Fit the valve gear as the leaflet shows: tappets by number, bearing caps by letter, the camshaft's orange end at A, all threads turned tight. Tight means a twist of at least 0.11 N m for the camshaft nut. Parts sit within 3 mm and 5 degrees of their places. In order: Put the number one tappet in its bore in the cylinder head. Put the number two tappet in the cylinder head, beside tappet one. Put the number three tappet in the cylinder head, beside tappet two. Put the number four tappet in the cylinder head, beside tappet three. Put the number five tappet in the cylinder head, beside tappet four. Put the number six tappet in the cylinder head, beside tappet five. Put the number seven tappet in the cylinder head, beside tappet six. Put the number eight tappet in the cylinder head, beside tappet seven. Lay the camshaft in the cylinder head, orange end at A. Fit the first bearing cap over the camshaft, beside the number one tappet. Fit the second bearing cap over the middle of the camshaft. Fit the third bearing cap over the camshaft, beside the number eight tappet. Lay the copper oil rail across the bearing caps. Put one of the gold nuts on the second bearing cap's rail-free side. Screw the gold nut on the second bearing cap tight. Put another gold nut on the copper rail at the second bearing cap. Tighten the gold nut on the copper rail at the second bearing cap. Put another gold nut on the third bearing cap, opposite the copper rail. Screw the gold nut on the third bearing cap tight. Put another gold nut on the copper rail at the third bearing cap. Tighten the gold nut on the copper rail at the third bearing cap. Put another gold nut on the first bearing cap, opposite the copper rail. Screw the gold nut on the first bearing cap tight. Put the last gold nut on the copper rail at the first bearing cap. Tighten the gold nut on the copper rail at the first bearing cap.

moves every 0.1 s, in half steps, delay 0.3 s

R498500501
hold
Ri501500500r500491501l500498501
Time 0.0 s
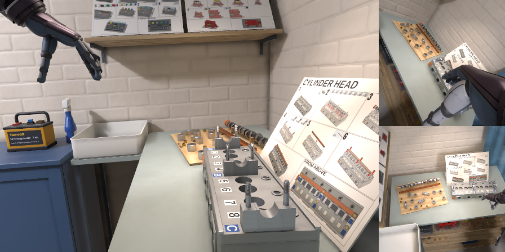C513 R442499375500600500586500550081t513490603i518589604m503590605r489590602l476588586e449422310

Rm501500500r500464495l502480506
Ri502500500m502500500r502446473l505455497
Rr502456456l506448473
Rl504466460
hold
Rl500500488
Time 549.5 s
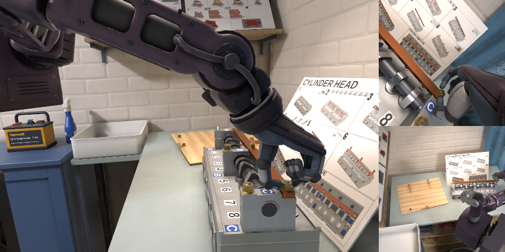C513 R534542330500600500598500518009t511524590i520554592m506537559r492534553l482533548e451472320

Rt505508498i495492497
Rt505505499i496495498
Rt505504499
Rt506504498
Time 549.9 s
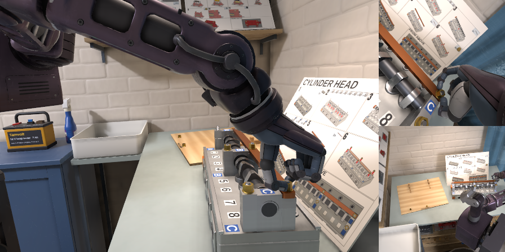C513 R534542330500600500598500518000t506529590i523547591m506537559r492534553l482533548e451472320

Ri497495497
Rt505505497
Rt505505497i497495497
Rt505505497
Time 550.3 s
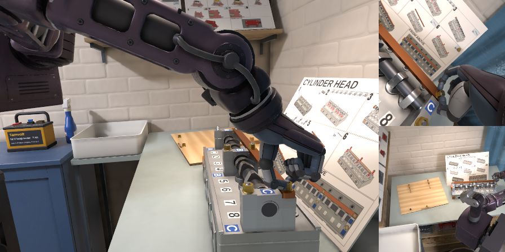C513 R534542330500600500598500518001t509529591i521548592m506537559r492534553l482533548e451472320

Ri498495497
Rt504505498
Rt502498500i499502499
Rt501496500i499505500
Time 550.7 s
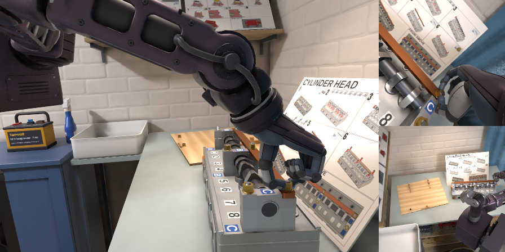C513 R535542330500600500598500518002t511528590i518549592m506537559r492534553l482533548e451472320

Ri500505500
Rt497498500i503503500
Rt493500500i506499500
Rt491502500i508497500
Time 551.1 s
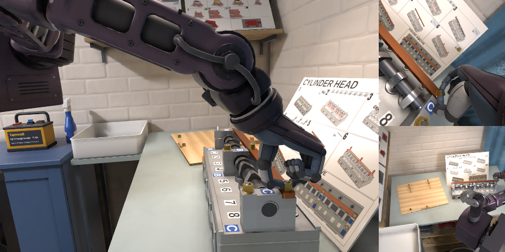C513 R535542330500600500598500518005t513526590i517551592m506537559r492534553l482533548e451472320

Rt493503500i505496500
Rt498504500i501495499
Rt503507499i497493498
Rt506508498i495492497
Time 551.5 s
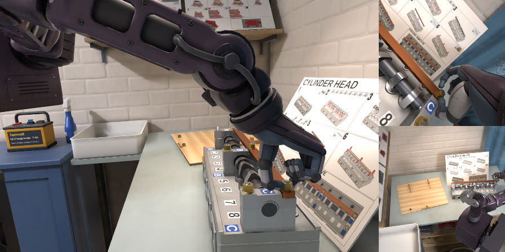C513 R534542330500600500598500518007t507525590i522552592m506537559r492534553l482533548e451472320

Rt506506499
hold
Rt505504498
Rt505504498
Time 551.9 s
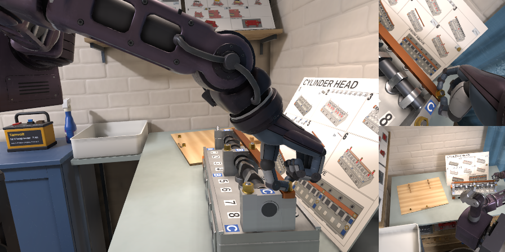C513 R535542330500600500598500518000t506530590i523547592m506537559r492534553l482533548e451472320

Ri497495497
Rt505505498
hold
hold
hold
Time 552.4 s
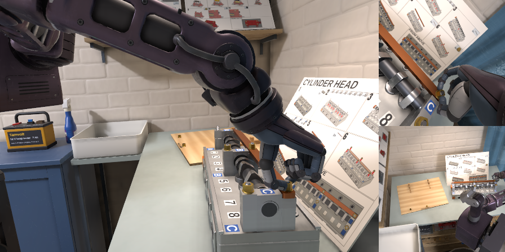C513 R534542330500600500598500518001t509529591i521548592m506537559r492534553l482533548e451472320

Rt502505497
Rt500501498i501499498
Rt498498499i503503499
Rt498497500i503504500
Rt500497500i500504500
Rt503497500i496504500
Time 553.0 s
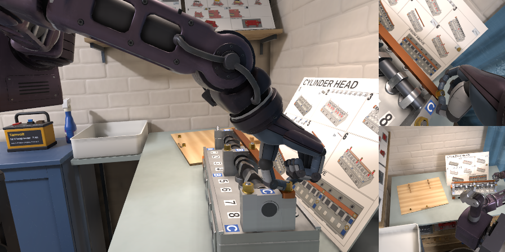C513 R535542330500600500598500518002t509528590i520548592m506537559r492534553l482533548e451472320

Rt506498500i494503500
Rt506499500i494502500
Rt499500500i500501500m500500501
Rt501499500i498501500m500499503r500500502l500500501
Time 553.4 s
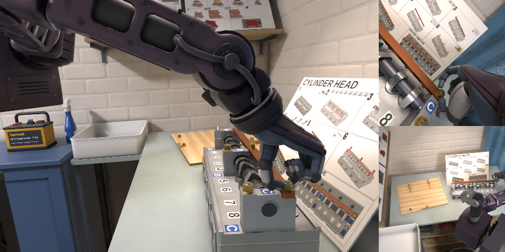C513 R535542330500600500598500518007t509525590i521553592m506537559r492534553l482533548e451472320

Ri498501500r500499502
Rr500500502
Rl501499501
R500500503500498500500
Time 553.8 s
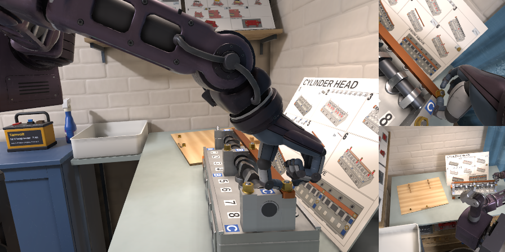C513 R534542330500600500598500518009t512524590i517555592m506537560r492534553l482533548e451472320

R500500503500488500500
R498500504500478500500
R499500506500472500500
R499502506500472500500
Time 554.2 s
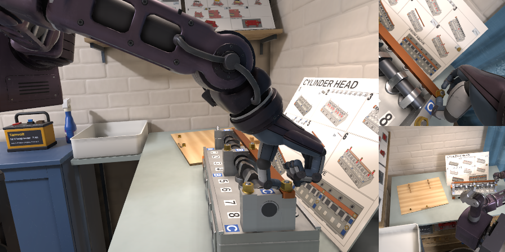C513 R535542330500600500598500518010t514523590i515556592m506536562r492534555l482533550e451472320

R501500504500482500500
hold
hold
hold
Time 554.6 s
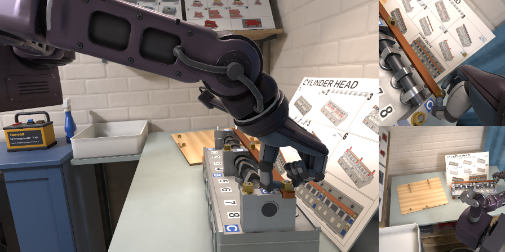C513 R534543331500600500593500536010t514523590i515556592m506536562r492534555l483532550e450479319

Rt501504500i501495500
hold
Ri500495500
Rt500502500i500495500
Rt500497500i500495500
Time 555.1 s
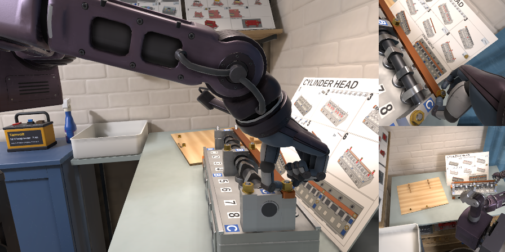C513 R535543331500600501592500538009t514524590i515555592m506536562r492534555l483532550e450479319

Rt500498500i500499500
Rt501508496i502492495m500500499r500500499l500501499
R497500503t502517491i504485489m500500497r500500497l500500498
Rt503522487i505480484
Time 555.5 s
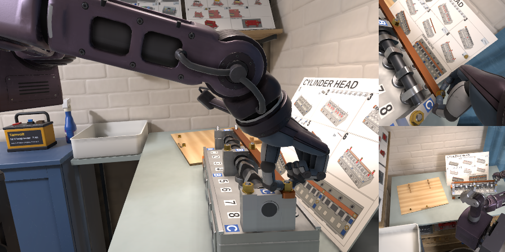C513 R535543331500600501592500538005t515525590i515549592m506536562r492534555l483532550e450479319

Rm500500497l500500498
R497498503500506500500t503522487i505479484m500500497r499500498l501500498
R498500501500518500500r499500498
R498500501500526500500i505478483m500500497r500500498l501500498
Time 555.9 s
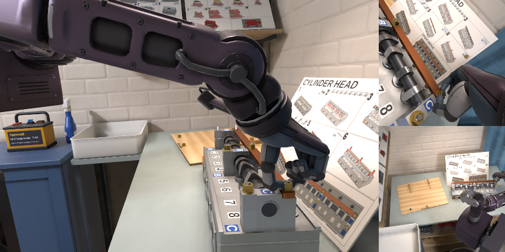C513 R535543331500600501592500538003t515527590i515549592m506536559r492534552l482533548e450479319

R498500501500528500500r500500498l500500498
R498500501498530501500
R498500501498530501500t504522486m500500498r500500498l500500498
R498500501500530500500
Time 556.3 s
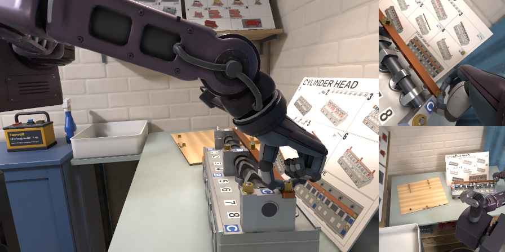C513 R535543331500600501597500526002t514528590i516549592m506536556r492534550l483533546e450476319

R498500501500528500500
R498500501500528500500m500501499r500501499l500501499
R496500501500530500500
R496500501500530500500
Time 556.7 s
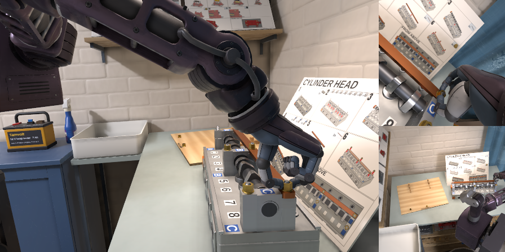C513 R535543331500600501600500505002t513528590i516549592m506536554r492534548l482533544e453467321

R496500501498530501500
R496500501498530501500t506522485r499501499l500501500
R497500500500530500500
R497500500500530500500
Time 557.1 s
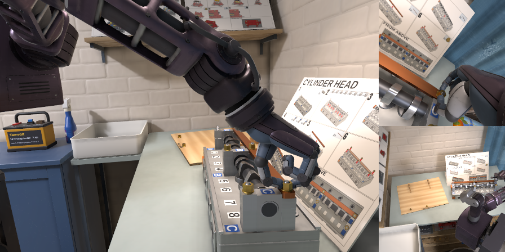C513 R535543331500600501599500485002t512528590i516549592m506537553r492535548l482534543e454464322

R496500501500530500500
R496500501500528500500
R496500501501520502500
R497500500501514502500
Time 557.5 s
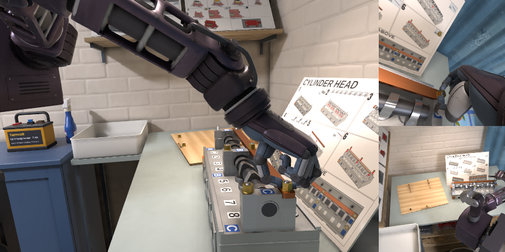C513 R535543331500600500594500465003t512528590i516549592m506537553r491535547l482535543e454466322

R496500498500510500500
R498498501500500500500
hold
hold
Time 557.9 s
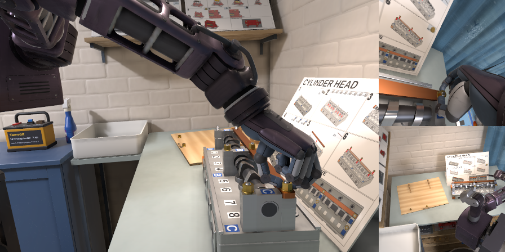C513 R535543331500600501589500454003t511528591i516549592m506537553r491535547l482535543e455468322

hold
Rt509522484i505478482r500501500
hold
R497500500500506500500
R496500498500514500500
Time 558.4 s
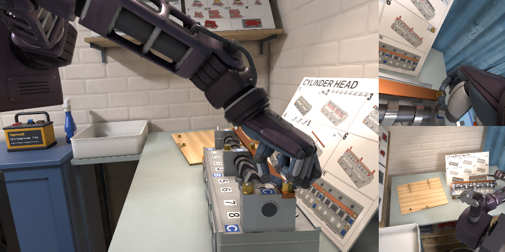C513 R535543331500600501589500455003t511528591i516549593m506537553r491535547l482535543e455468322

R496500498500520500500
R494500499498520501500
R494500499498516501500t510523484i505479483
hold
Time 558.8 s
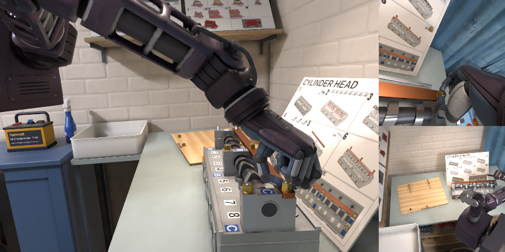C513 R535543331501600501587500450003t511528590i516549592m506537553r491536547l482535543e456468322

hold
R497498500500500500500
hold
hold
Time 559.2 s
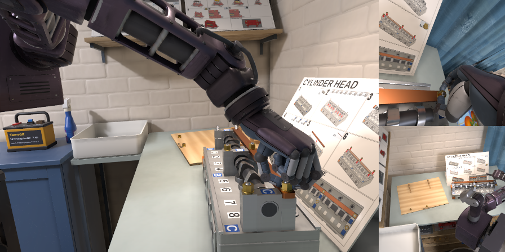C513 R535543331501600500582499443003t512528591i516549592m506537553r491536547l482535543e457468323

hold
Rt506523486i504479484
Rt503512494i502489494
Rt500499500i499500500
Rt499497500i499503500
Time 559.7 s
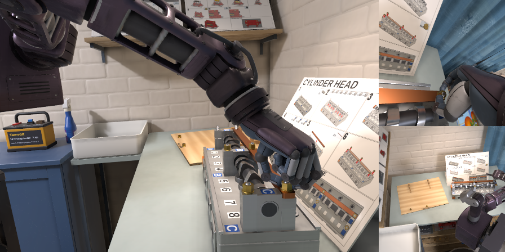C513 R535543331501600500583499444003t515527591i516549592m506537553r491536547l482535543e457468323

Rt498495500i497505500
Rt499493500i499509499m500499503r500499502l500500501
Rt499496499i499506499m500500505r500498503l501498503
Rt500499499m500499506r500497504l500498504
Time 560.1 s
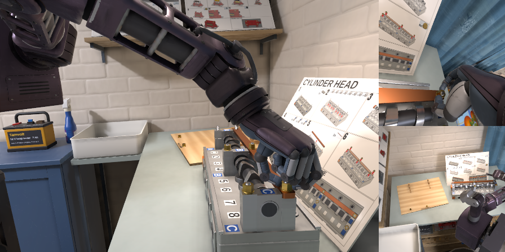C513 R534542330501600500582499443006t515525591i516550593m506537553r491536547l482535543e457468323

Ri499500500m500500505r500499505l500499502
Rt500502500m500500504l500500501
Rr500501503l501500501
Rr500500502
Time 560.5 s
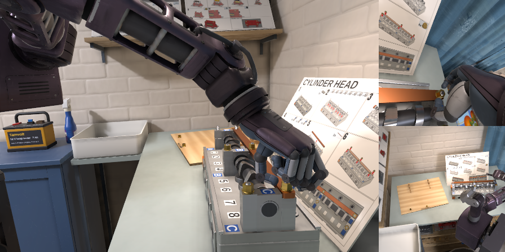C513 R534542330501600500582499443013t515521590i515557592m506536559r491534551l482533546e457468323

Rm499500501r500500502l500500501
Rl500500501
R500496503t500499500i500501500l500500501
R498482504l500500501
R497464505l500500501
R493444514501498502500l501500501
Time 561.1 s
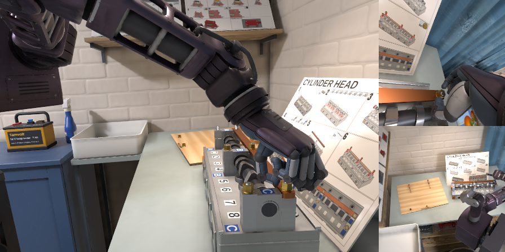C513 R534542330501600500582499443011t515523590i514556592m505536562r491534555l482533548e457468323

R488436530501494502500l501500501
R482450564500482500500
R477472591500470500500
R472494605500464500500
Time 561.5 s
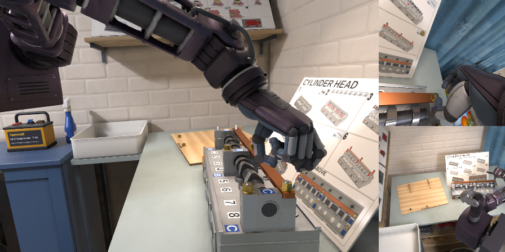C513 R534534332500600501583500444013t515522590i514557592m505536562r491534555l482533549e455466322

R471508607498464501500
R471514609500464500500e519514505
R472514611501464502500e528518508
R471514609501464502500
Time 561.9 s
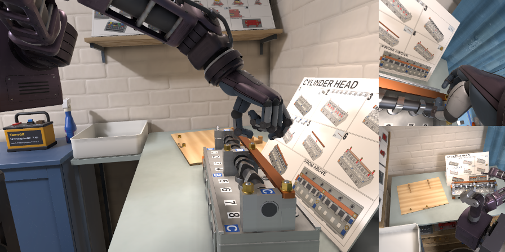C513 R529529350501600500593500462013t515522590i514557592m505536562r491534556l482533550e453463322

R472514608500464500500
R471516609500464500500
R471516609501464502500
R471514607501464502500
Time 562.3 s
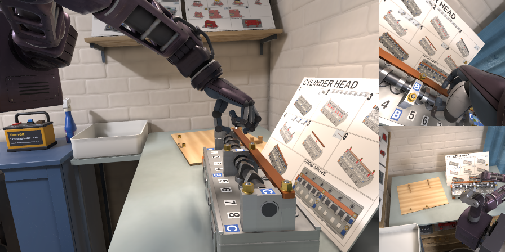C513 R523532372500600500599500487013t515522590i514557592m505536562r491534556l482533550e458466324

R471514607500464500500
R471514607500464500500
R471514607500464500500
R471514609500462500500
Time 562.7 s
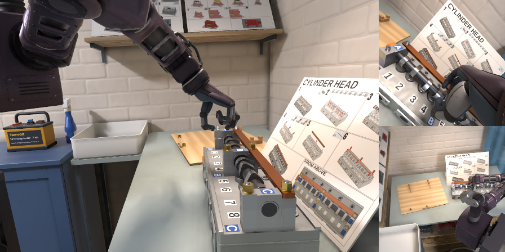C513 R517535394500600500599500513013t515522590i514557592m505536562r491534556l482533550e469469329

R469514608500464500500
R469514608503464500500
R471514607503464500500
R471514607500464500500
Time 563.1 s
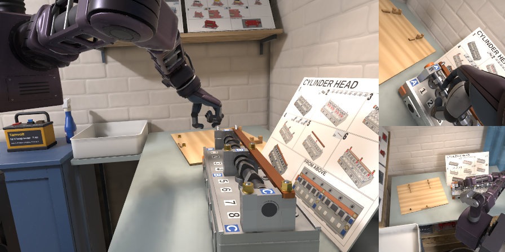C513 R511538416500600500592500538013t515522590i514557592m505536562r491534556l482533550e482476340

R469514608500464500500e543534584
R469514608500464500500e537530586
R471514607502464499500e530528587
R468514606502464499500e524528589
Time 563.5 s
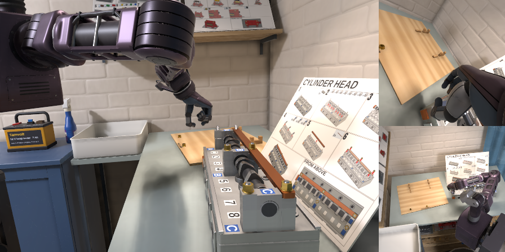C513 R505542438500600500580501561013t515522590i514557592m505536562r491534556l482533550e493485355

R470512605502464499500e518524589
R470514605500464500500e514518589
R471516604500464500500
R472524598502466499500
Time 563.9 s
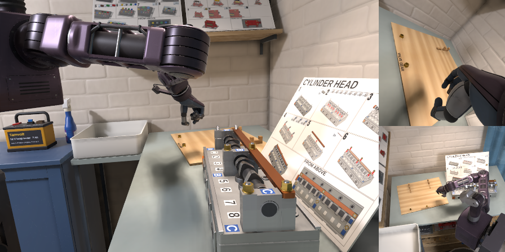C513 R499545460500600500561500579013t515522590i514557592m505536562r491534556l482533550e500491373

R474534586503468500500
R479546563502476499500
R486554543500484500500
R493556524
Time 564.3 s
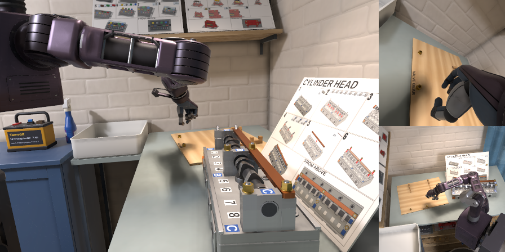C513 R493549481500600499540500592013t515522590i514557592m505536562r491534556l482533550e501495393

R496550511
R497540503
R496526501
R497514500502500499500
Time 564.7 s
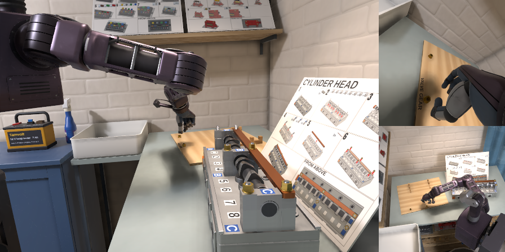C513 R491560489500600499530501595013t515522590i514557592m505536562r491534556l482533550e499501403

hold
hold
hold
hold
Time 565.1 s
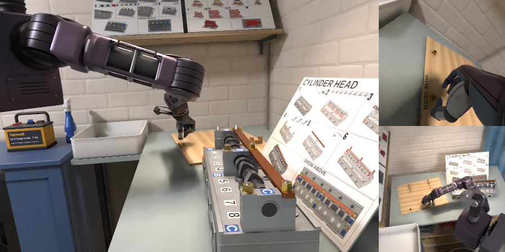C513 R491565490500600500530500595013t515522590i514557592m505536562r491534556l482533550e498504403

hold
R496498498
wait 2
R497500500
R497508500
R499516498
R499520498
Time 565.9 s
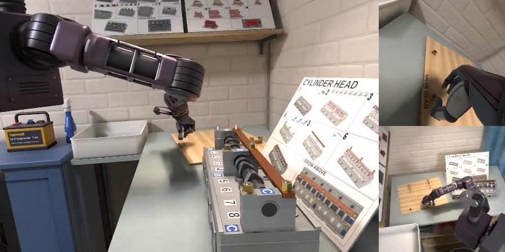C513 R491565489500600500530500595013t515522590i514557592m505536562r491534556l482533550e498504403

R499520498
R497520500
R497520500
R498514501
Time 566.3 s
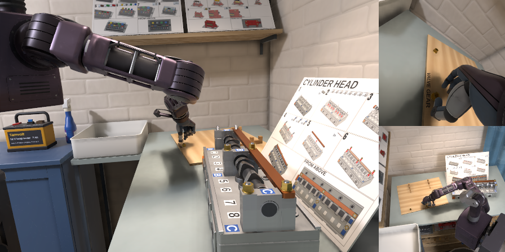C513 R491568489500600500530500595013t515522590i514557592m505536562r491534556l482533550e497506403

R498510501
hold
hold
R497500500
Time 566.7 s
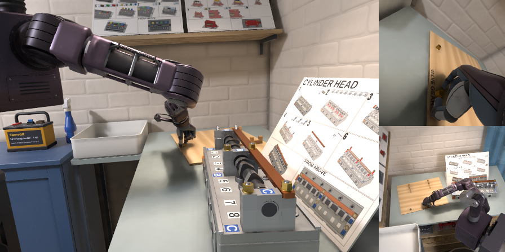C513 R491572489500600500530500595013t515522590i514557592m505536562r491534556l482533550e497508404

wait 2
R497498500t500505500i501495500
hold
Ri500495500
Ri500494500
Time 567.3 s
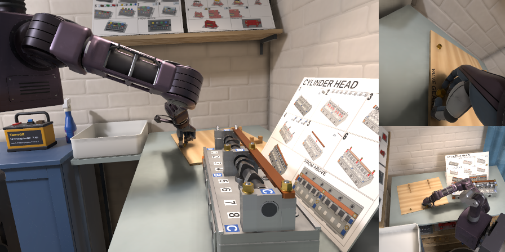C513 R491573489500600500530500595013t515522590i514557592m505536562r491534556l482533550e496508404

Rt500501500i500495500
Rt500498500i501494499
Rt500499499i500498498
Rt500502498i501496497m500500499r500500499l500500499
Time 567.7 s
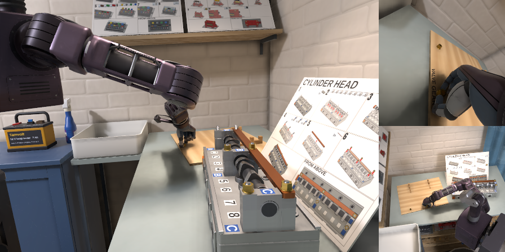C513 R491573489500600500530500595005t515527590i515551592m505536562r491534556l482533550e496508404

Rt501506497i501495497m501500497r500500497l500500498
Ri501495497
R499490498t501506498i501494497m500500497l501500498
R499476496m500500497r500500498l501501498e509478495
